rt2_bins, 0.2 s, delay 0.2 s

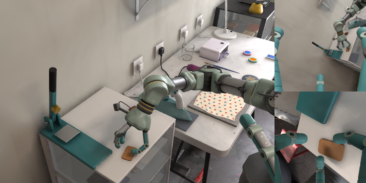R 509 -350 36, 51 33 -79, -67 -43 -61, 54, tips 0 -35 136, 30 17 136, -31 18 136. L 366 71 432, 12 -99 -7, -91 -8 -42, 142, tips 0 82 147, 71 -41 147, -71 -41 147. Camera 583 337 792, -14 -79 -59, -99 16 1

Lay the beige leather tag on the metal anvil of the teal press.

0 128 128 128 128 128 128 158 128 128 128 128 128 128 128 128 128 128 128 128 128 128 128 0 128 128 128 128 128 128 128 128 128
